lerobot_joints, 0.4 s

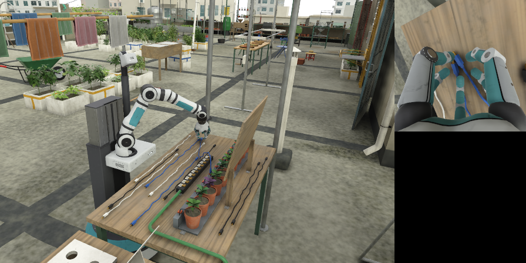R joints -43 22 97 28 53 100, 428 466 47, -12 39 -91, 27 -87 -41, 45, tips 0 -30 147, 29 -9 147, 18 25 146, -18 25 146, -29 -9 147. Torso joints 480. Base. Camera 1239 -1428 983, -38 83 -40, 91 42 3
{"j1.pos": -42.6, "j2.pos": 21.9, "j3.pos": 97.3, "j4.pos": 27.8, "j5.pos": 53.3, "j6.pos": 99.6, "grip.pos": 28, "thumb_x.pos": 0.0, "thumb_y.pos": -30.5, "thumb_z.pos": 146.6, "index_x.pos": 28.6, "index_y.pos": -9.4, "index_z.pos": 146.6, "middle_x.pos": 17.9, "middle_y.pos": 24.9, "middle_z.pos": 146.4, "ring_x.pos": -17.9, "ring_y.pos": 24.5, "ring_z.pos": 146.3, "little_x.pos": -29.0, "little_y.pos": -9.2, "little_z.pos": 146.6, "t1.pos": 480.2, "forward.pos": 0.0, "left.pos": 0.0, "turn_left.pos": 0.0}

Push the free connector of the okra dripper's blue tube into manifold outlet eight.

{"j1.pos": -41.1, "j2.pos": 23.1, "j3.pos": 99.7, "j4.pos": 35.4, "j5.pos": 50.3, "j6.pos": 92.7, "grip.pos": 28, "thumb_x.pos": 0.0, "thumb_y.pos": -30.5, "thumb_z.pos": 146.6, "index_x.pos": 28.7, "index_y.pos": -9.5, "index_z.pos": 146.6, "middle_x.pos": 17.9, "middle_y.pos": 25.1, "middle_z.pos": 146.3, "ring_x.pos": -17.9, "ring_y.pos": 24.6, "ring_z.pos": 146.3, "little_x.pos": -29.1, "little_y.pos": -9.1, "little_z.pos": 146.6, "t1.pos": 480.2, "forward.pos": 0.0, "left.pos": 0.0, "turn_left.pos": 0.0}
